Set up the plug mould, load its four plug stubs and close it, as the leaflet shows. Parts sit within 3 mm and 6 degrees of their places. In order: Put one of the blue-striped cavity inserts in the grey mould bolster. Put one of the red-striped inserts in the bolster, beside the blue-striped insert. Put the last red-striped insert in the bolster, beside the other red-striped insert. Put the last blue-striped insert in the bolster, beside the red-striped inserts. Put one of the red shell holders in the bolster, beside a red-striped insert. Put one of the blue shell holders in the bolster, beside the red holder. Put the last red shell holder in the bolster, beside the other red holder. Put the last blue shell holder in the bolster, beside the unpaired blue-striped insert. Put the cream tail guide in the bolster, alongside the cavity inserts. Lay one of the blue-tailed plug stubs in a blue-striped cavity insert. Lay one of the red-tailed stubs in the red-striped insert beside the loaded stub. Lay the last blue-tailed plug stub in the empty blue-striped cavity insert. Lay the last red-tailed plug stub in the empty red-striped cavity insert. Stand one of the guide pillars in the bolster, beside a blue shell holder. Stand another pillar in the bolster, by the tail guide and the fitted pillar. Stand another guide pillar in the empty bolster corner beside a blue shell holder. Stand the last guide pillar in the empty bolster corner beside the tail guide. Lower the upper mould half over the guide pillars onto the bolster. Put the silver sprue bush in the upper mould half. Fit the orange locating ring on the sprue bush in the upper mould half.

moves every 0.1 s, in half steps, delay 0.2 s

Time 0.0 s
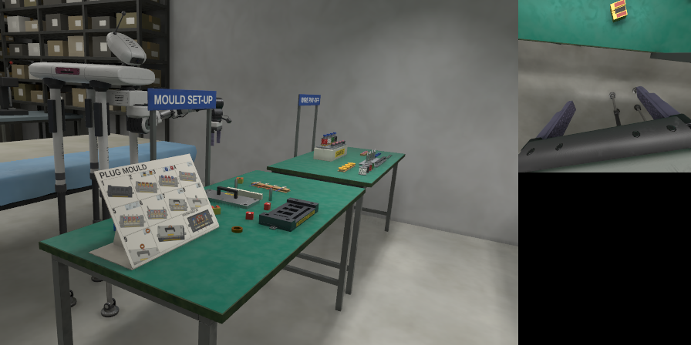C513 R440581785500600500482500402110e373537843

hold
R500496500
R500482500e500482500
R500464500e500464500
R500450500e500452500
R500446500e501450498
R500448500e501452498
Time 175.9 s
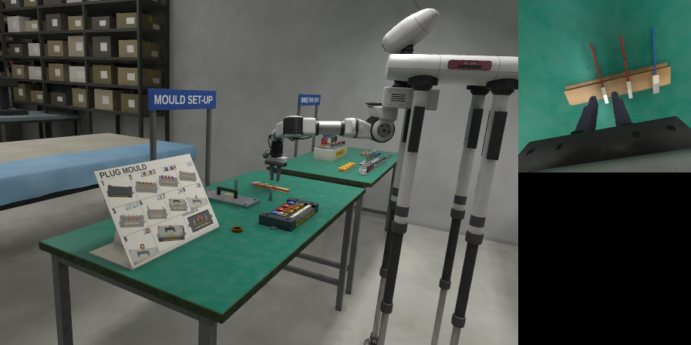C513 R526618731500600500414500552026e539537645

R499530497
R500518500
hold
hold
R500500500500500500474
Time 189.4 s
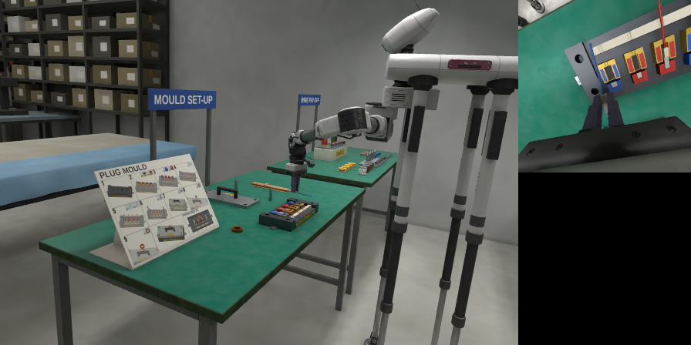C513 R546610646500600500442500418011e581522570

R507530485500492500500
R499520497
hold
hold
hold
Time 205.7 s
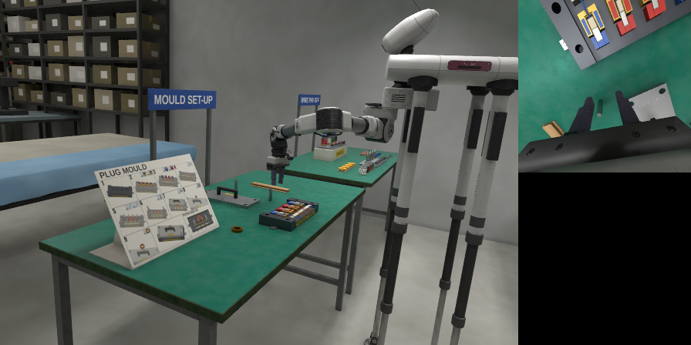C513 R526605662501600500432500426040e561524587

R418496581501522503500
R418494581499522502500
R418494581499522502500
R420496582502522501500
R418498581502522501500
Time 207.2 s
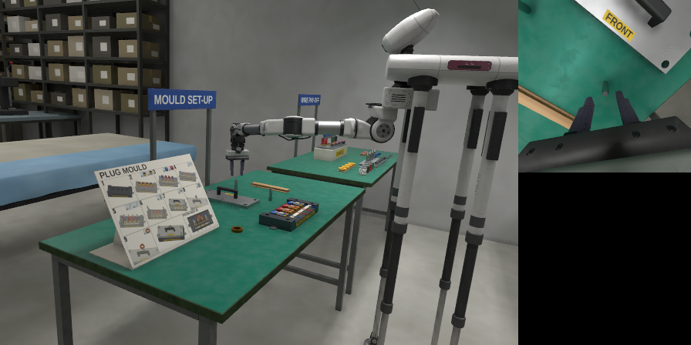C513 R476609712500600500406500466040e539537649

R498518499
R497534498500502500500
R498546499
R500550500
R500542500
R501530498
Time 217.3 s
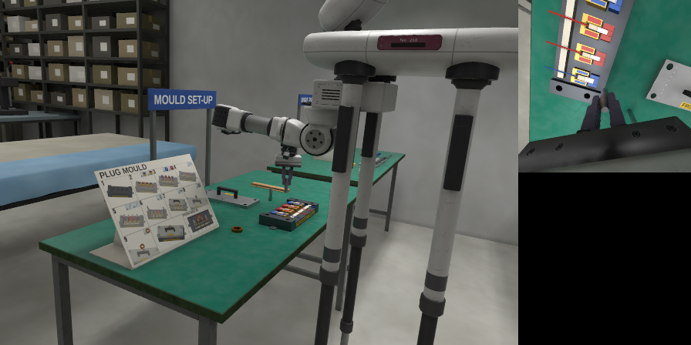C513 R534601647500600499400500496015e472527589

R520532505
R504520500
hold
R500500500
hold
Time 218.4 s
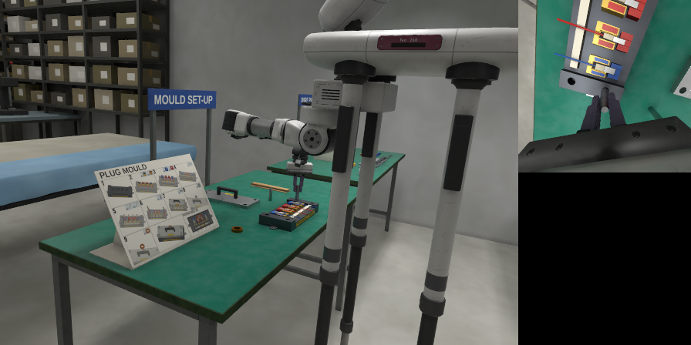C513 R548610653500600499400500497015e479532599

R500510500
R500510500
R500510500
R500506500
hold
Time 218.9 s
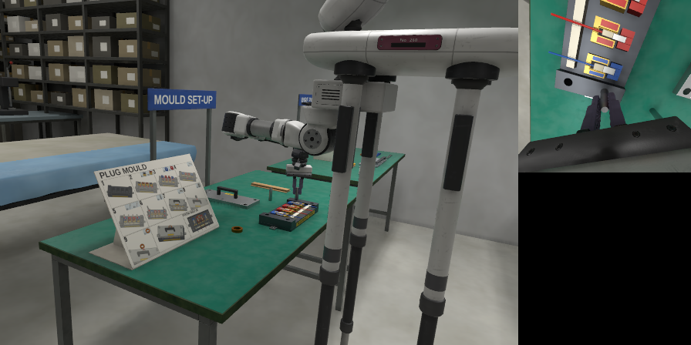C513 R547613653500600500400500497015e479533599

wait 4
R502500501
hold
hold
hold
R500506500
R500514500
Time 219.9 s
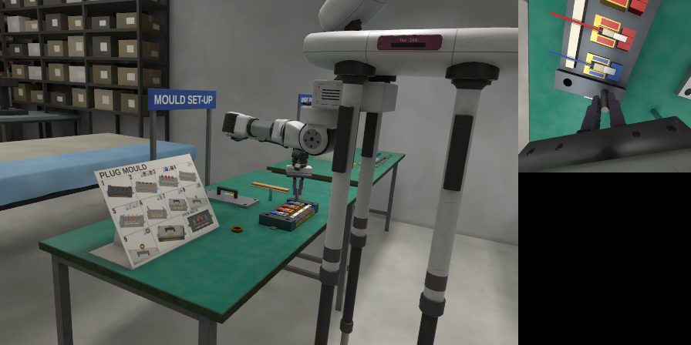C513 R548614653500600500400500497015e479534599

R500518500
R500518500
R500518500
R500516500500500500510
R500510500
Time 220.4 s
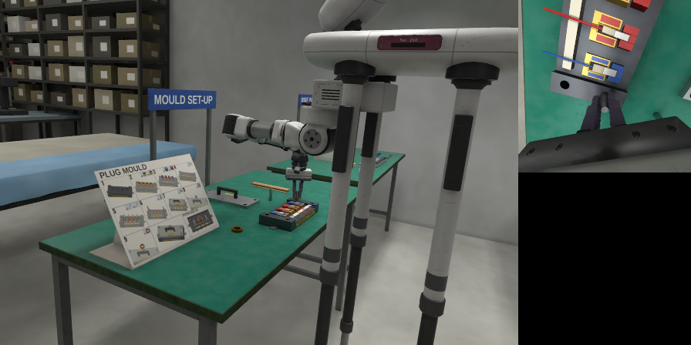C513 R548617653500600500400500497015e479536599

hold
hold
hold
hold
hold
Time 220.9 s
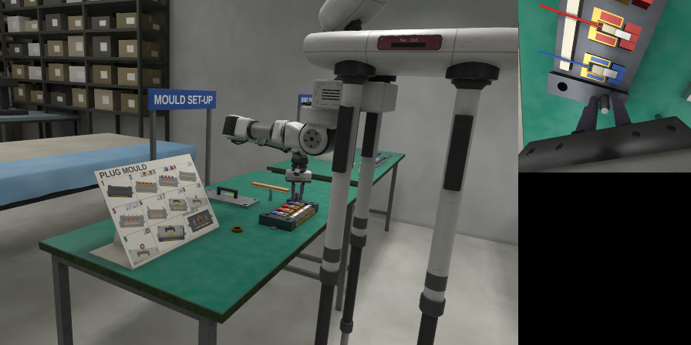C513 R548619653500600500400500497025e480537600

hold
R500480500
R499458502500502500515
R497432505500504500500
R494418513499506502500
R482426541499510502500
R469446570498512499500
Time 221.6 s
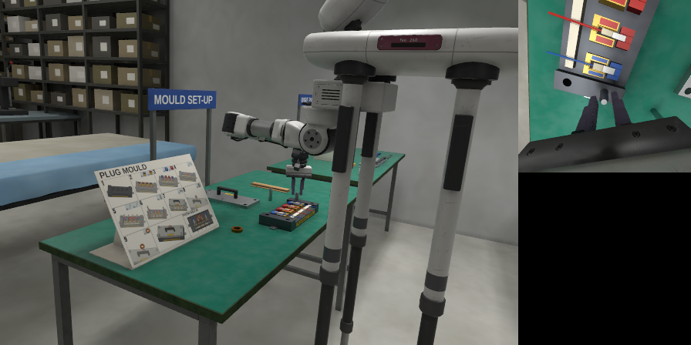C513 R547611654500600501400500499030e479533599

R450472587498512499500
R435492584500512500500
R416502566500514500500
R406508546500514500500
R412524529502512501500
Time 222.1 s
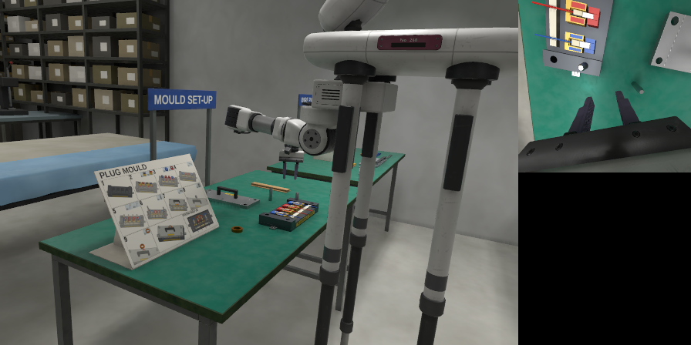C513 R537599670500600499400500509040e482528601

R433540518502510501500
R464546509
R486540503
R500522500500502500500
R500506500
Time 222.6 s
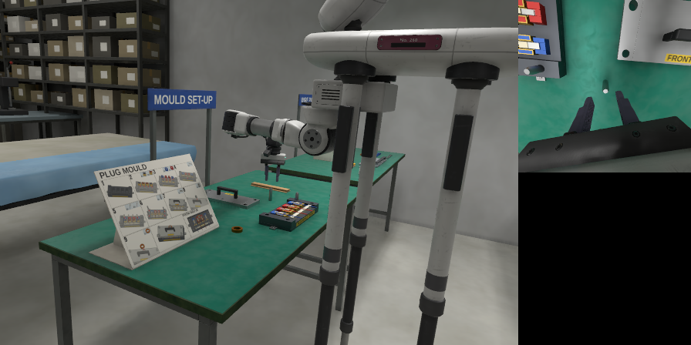C513 R519606677500600499402500518040e479532599

R500500500
hold
R500504500
R500518500502498501500
R502534501
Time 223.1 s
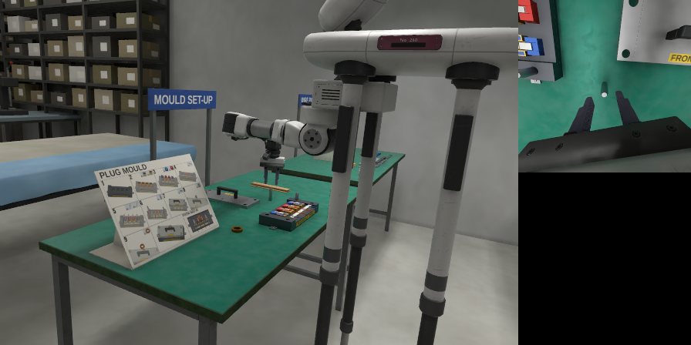C513 R519609678500600499402500519040e479534599

R502546501
R502548501
R501540498
R500530500
R500516500
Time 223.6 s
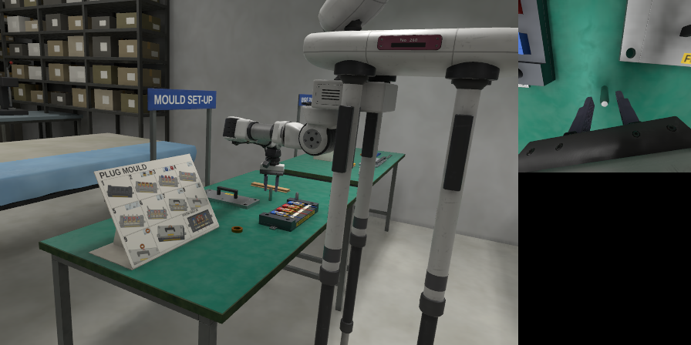C513 R519619678500600500402500518040e480538600

hold
hold
R500498500500500500460
hold
R500500500
hold
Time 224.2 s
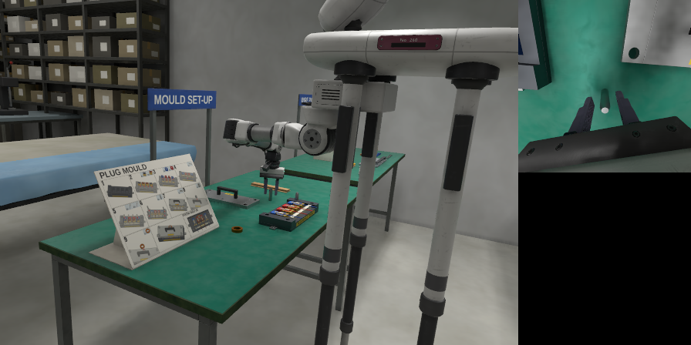C513 R519621678500600500402500518040e480540600

hold
hold
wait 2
R500480500
R501458498e494484494
R514432497
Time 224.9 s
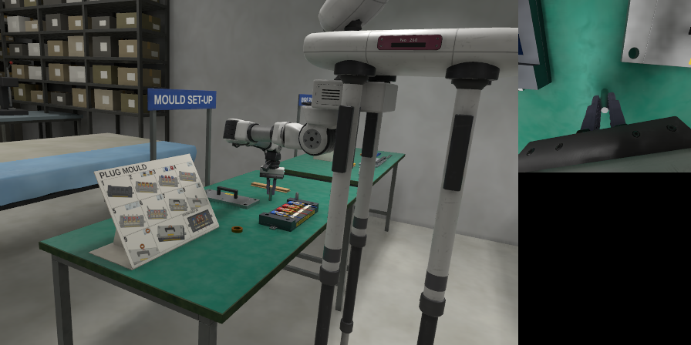C513 R519621678500600500402500518015e480540600

R534422490500502500500
R563430482
R586450470500502500500
R598468461500502500500
R599478452500504500500
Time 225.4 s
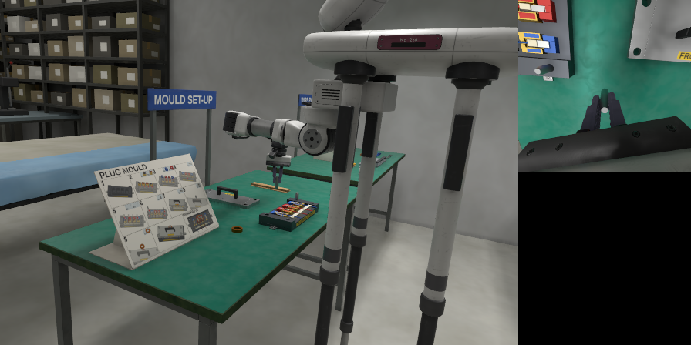C513 R528605675499600500402499519015e480533600

R595486440
R586490431
R575496419498502499500
R567502412498504499500
R556514419
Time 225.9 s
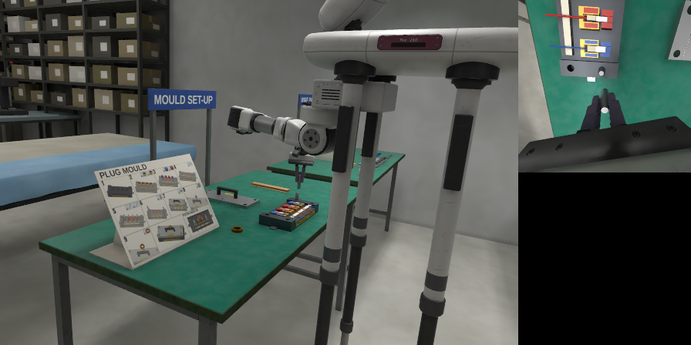C513 R552601660499600501402499521015e484528604

R545524434500502500500
R527532460
R510534483
R502522497
hold
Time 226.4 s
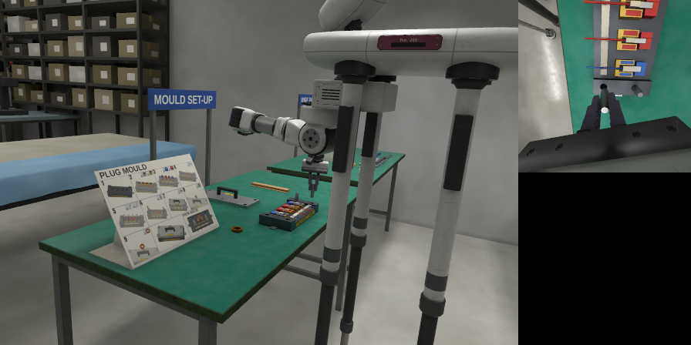C513 R564606644499600501403499523015e485529605

hold
hold
R501510503
R502520504e499522502
R503522502e501524503
R502516501e501514503
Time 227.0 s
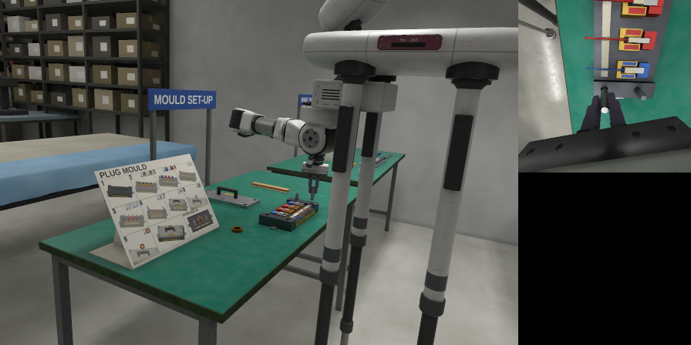C513 R564609644499600501403499523015e485531606

R500514500e499506502
R500512500498500499500e499502502
hold
R500502500
hold
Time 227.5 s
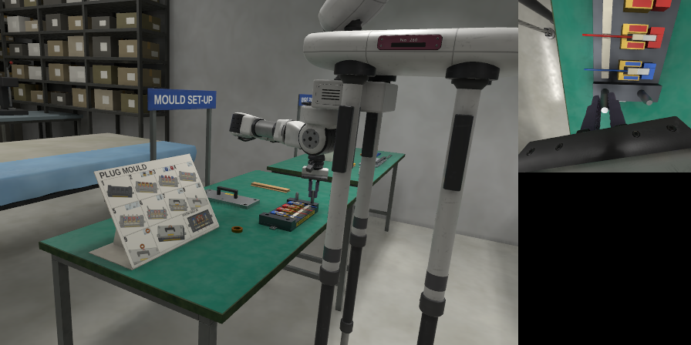C513 R564613644500600500403499523015e486535606

hold
R500506500
R500514500
R500518500
R500518500
R500518500
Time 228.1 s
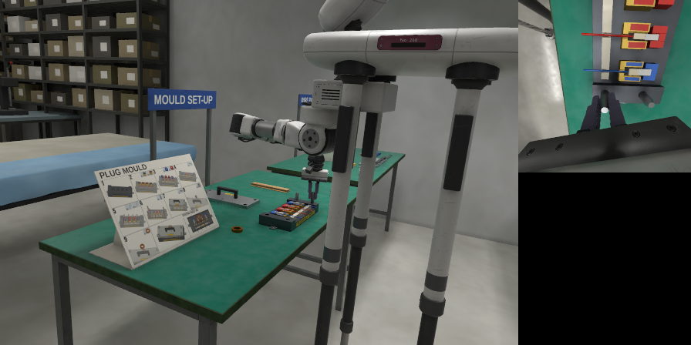C513 R564615644500600500403500523015e486535606

R500518500500500500510
hold
R500504500
hold
hold
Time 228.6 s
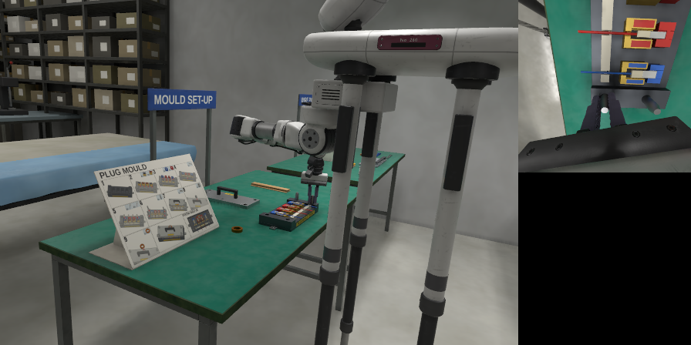C513 R564619644500600500403500523015e486537607

hold
hold
R500500500
hold
hold
R500478500
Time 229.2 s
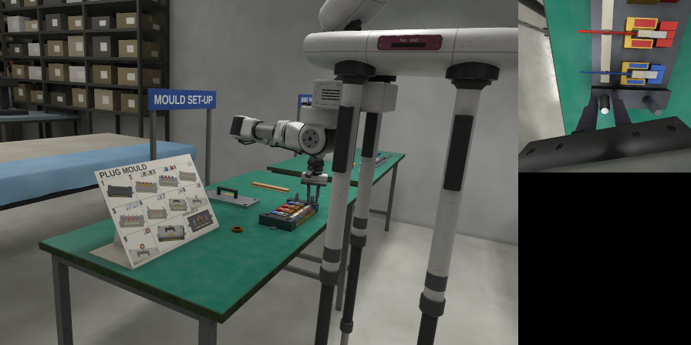C513 R564619644500600500403500523025e486538607

R498454499500502500515
R493428500500506500500
R481414500497510501500
R453414504497514501500
R423428507495518501500
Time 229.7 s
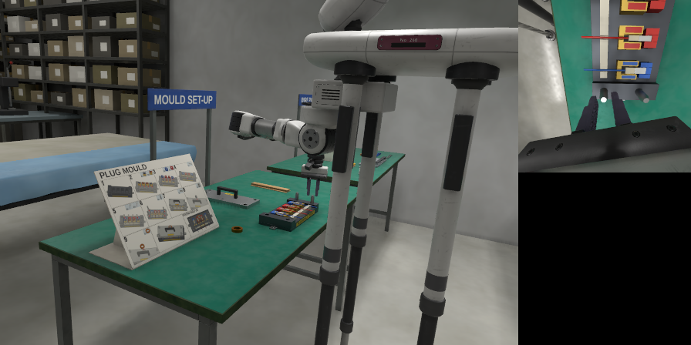C513 R563609644500600500403500526025e485533605

R399452509495520501500
R387472509495520501500
R383488508495520504500
R382496510495520504500e462504439
R383502511495520504500e468508445
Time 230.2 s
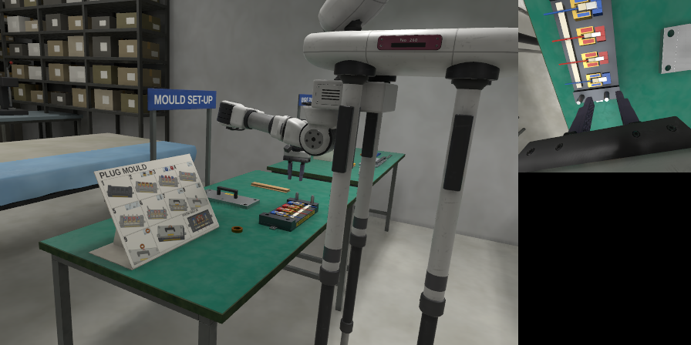C513 R540595646498600496409500541040e475523592

R382502510495520504500e473502448
R383502508495522504500e479498454
R383500508495522504500e483496459
R382500510496520502500
R382500510496520502500
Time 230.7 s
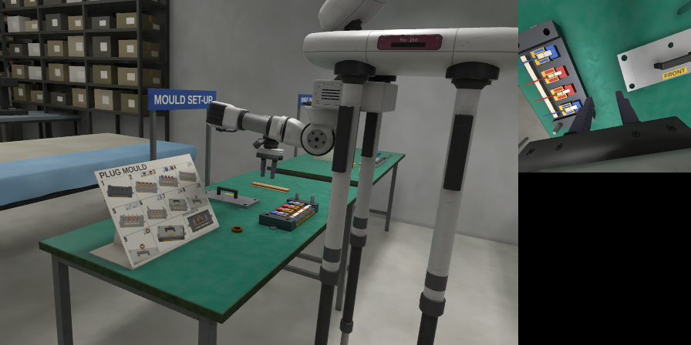C513 R510594648494600492418500558040e467524578

R382500510497520505500
R383500511497520505500
R382500510497520505500
R382502510497522505500
R382502510497522505500
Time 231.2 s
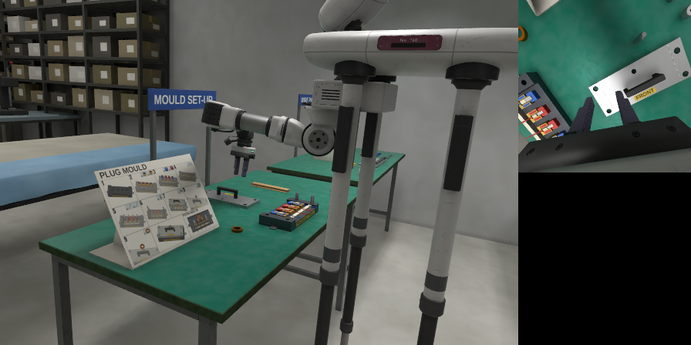C513 R479594650490599490430500571040e464523570

R383500511497520505500
R382500510497520505500
R383502511497520505500
R383504511499522506500
R382506513499522506500
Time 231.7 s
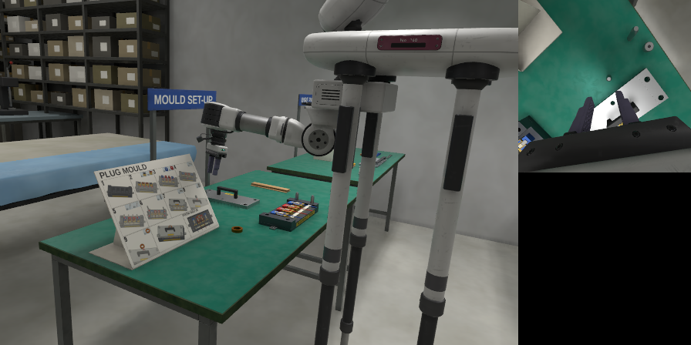C513 R448594652485598489444500583040e464524570

R383514511499520506500
R389526513499520506500
R409546511499520506500
R434558509499518506500
R464556506500512504500
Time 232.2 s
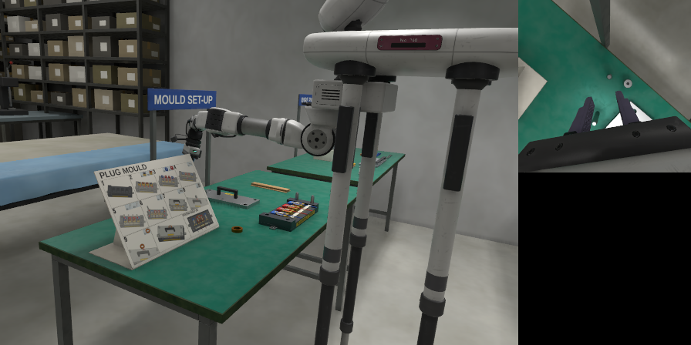C513 R418598655479597491460500592040e466529577

R488544504501506503500
R501526503
hold
hold
hold
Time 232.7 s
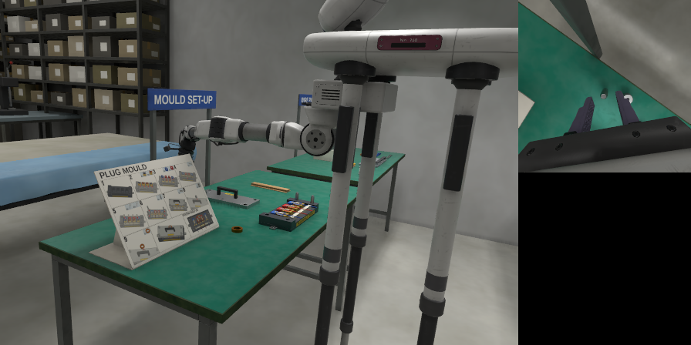C513 R411609655476597492467500594040e469537583

R499516497
R497532493
R499544495
R498544499
R502540501
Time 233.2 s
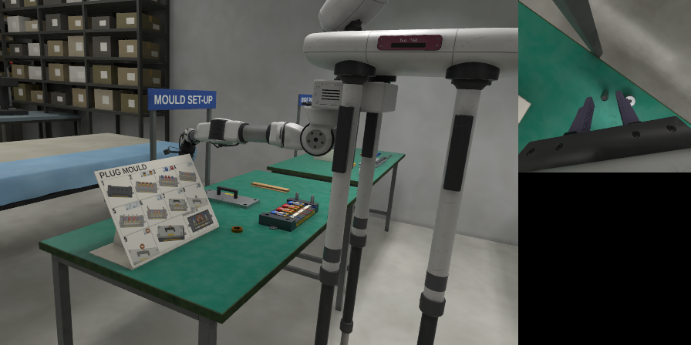C513 R411613655476597492467500594040e468539582

R500528500
R500514500
hold
R500500500
R500500500500500500460
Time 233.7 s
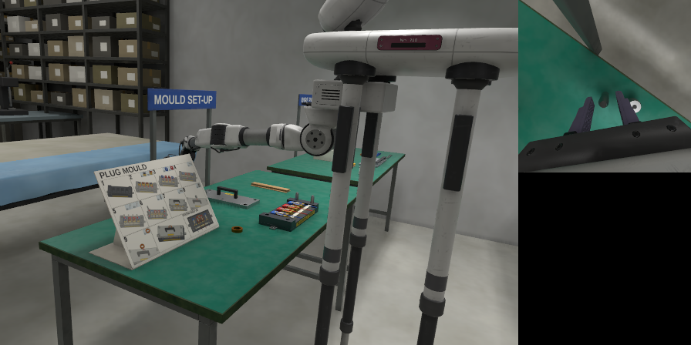C513 R411621655476597492467500594040e470544584

hold
hold
hold
hold
hold
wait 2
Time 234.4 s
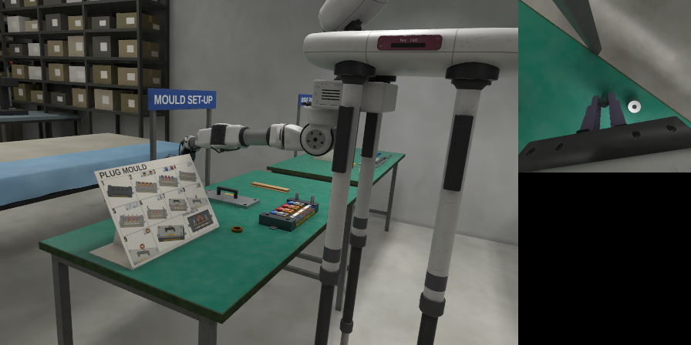C513 R411621655476597492467500594015e470544584

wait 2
R500482500
R504460498
R516438489500496500500
R537432478500492500500
R561442465500488500500
R582460454500488500500
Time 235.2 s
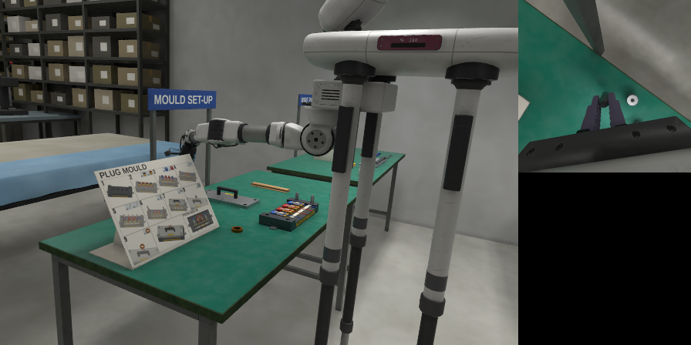C513 R414612653476597491465500594015e468539581

R593476447498488499500
R597484444498488499500
R597490444499486497500
R597494444501486498500e490486447
R597496444501488498500
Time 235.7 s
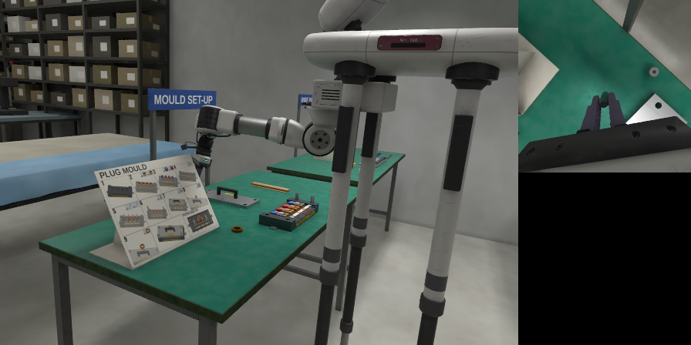C513 R433604642476596489457499590015e461527563

R599496445498488499500
R599494445498488499500
R599494445498488499500
R597496444501488498500
R597496444501486498500
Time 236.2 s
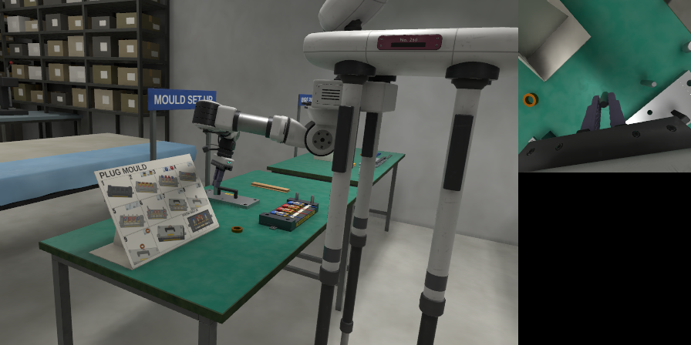C513 R460602627477596486446499584015e460523550

R596494446498486499500
R598494447498488499500
R599496445499488497500e500502493
R599496445501488498500e499506497
R599498445500488500500e499508509
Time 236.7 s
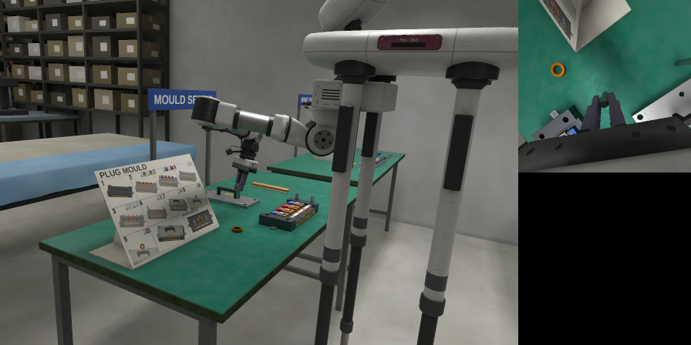C513 R486601613479597484437499578015e460520545

R595504448500488500500e500508519
R585512453498488499500
R569520460498490499500
R542528477
R518530490501496498500
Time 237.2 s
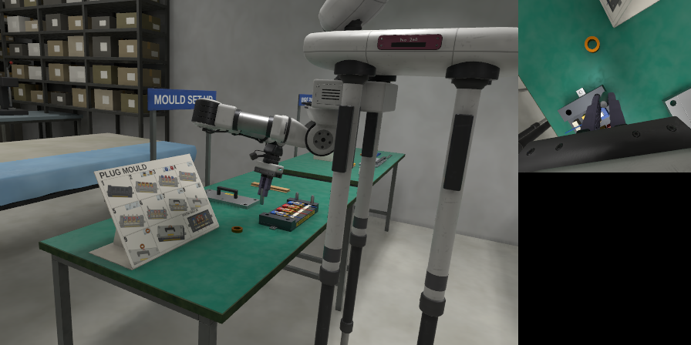C513 R509602600481597482429499571015e460521547

R504520498
R500508500500500500500
hold
hold
R502510501
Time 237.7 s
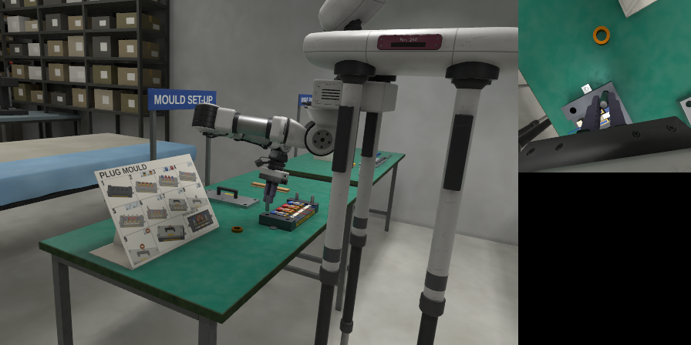C513 R513608598482597482428499569015e460525550

R503520502
R503520502
R502516501
R500514500
R498512499498500499500
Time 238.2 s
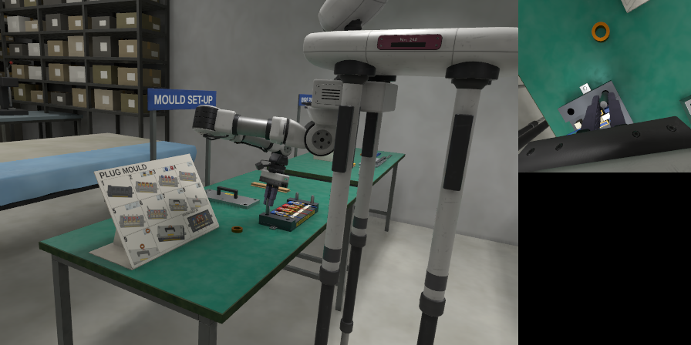C513 R513611598482597482428499569015e460527552

R500508500
hold
R502500501
hold
hold
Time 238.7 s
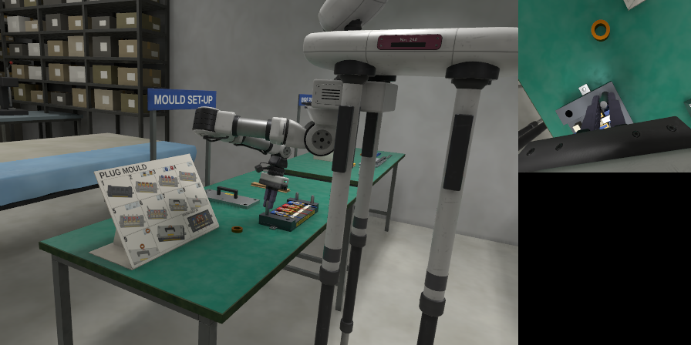C513 R513613598482597481428500569015e460528552

R500506500
R500514500
R500518500
R502518501
R502518501
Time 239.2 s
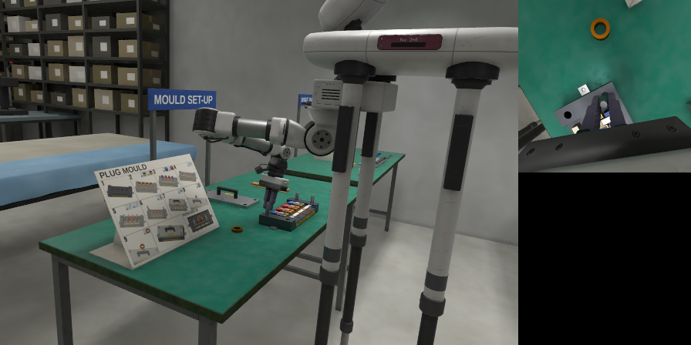C513 R513615598482597481428500569015e460529553

R502518501501500498510
hold
hold
hold
hold
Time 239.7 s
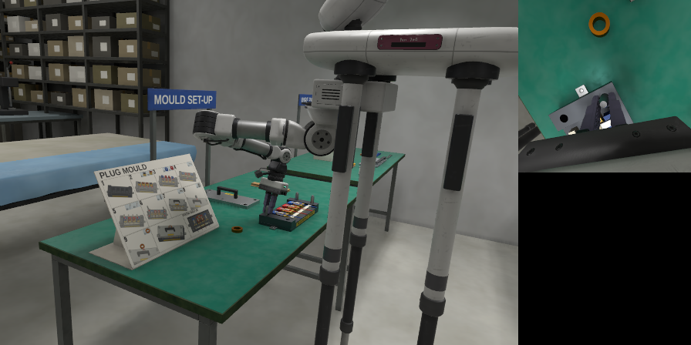C513 R513619598482597482428500569023e460532554

R498500499
hold
hold
hold
R500480500
R500456500499500502515
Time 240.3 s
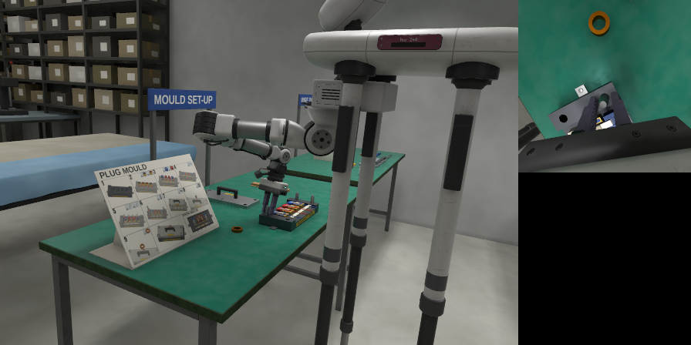C513 R513619598483597482428500569025e460532553

R495428504
R487414511498498503500e505452489
R462418528495498504500
R439432547494498506500
R421452564494498506500
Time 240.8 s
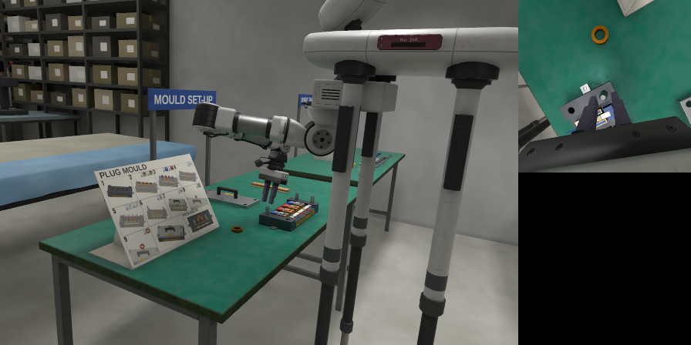C513 R512606599481596481428500569025e460524551

R415472570494498506500
R410488572493498508500
R410496572493498508500
R410500572493500508500
R410502572494500506500
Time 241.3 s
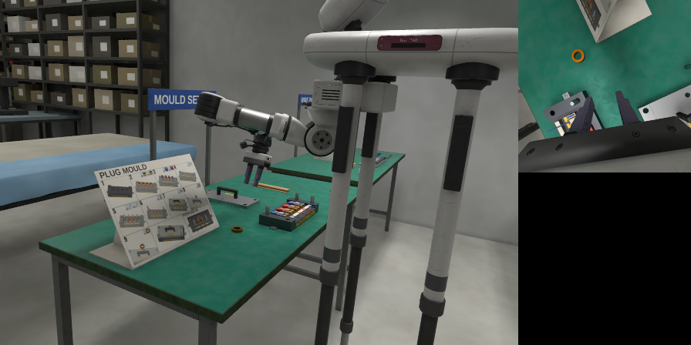C513 R493594614477594475426500567040e461516554

R409502573494498506500
R409502573495498509500
R410504574495500509500
R412508573493500508500
R411516570493498508500
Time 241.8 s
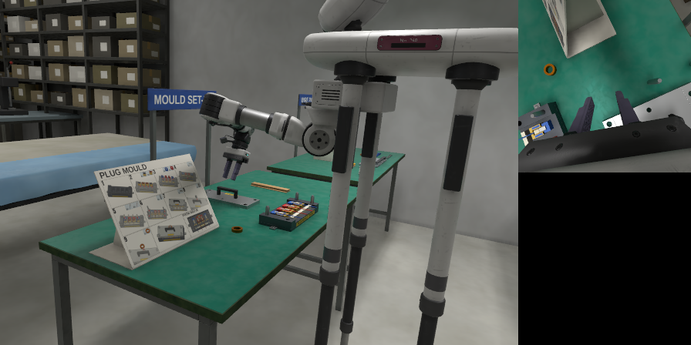C513 R469594633473591469425500566040e464518567

R415528568495498509500
R431546556496500507500
R449558542496500507500
R472558523
R490546508
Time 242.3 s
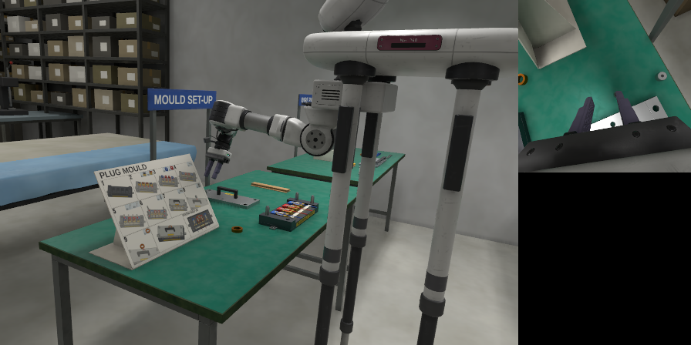C513 R448599650469588463424500565040e470525584

R499526502
R500510500
hold
hold
hold
